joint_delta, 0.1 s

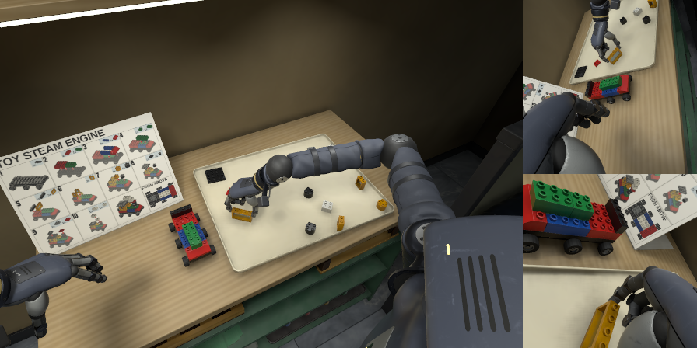R joints 70 73 -80 109 64 -50 30, 539 -330 43, -1 0 -100, 97 23 -1, 37, tips 15 11 124, 15 84 125, 6 43 71, -10 41 63, -21 39 57. L joints 87 23 -53 56 101 -100 -57, 614 131 254, 0 0 -100, 8 100 0, 96, tips 15 12 123, 21 -106 124, 4 -106 125, -13 -107 122, -28 -104 102. Torso joints 635. Base. Camera 216 192 818, 32 -63 -71, -89 -46 2

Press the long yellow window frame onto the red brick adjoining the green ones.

R508498505499510490493485t502527495i503473496m500500497r500500498l500500498 B500500500
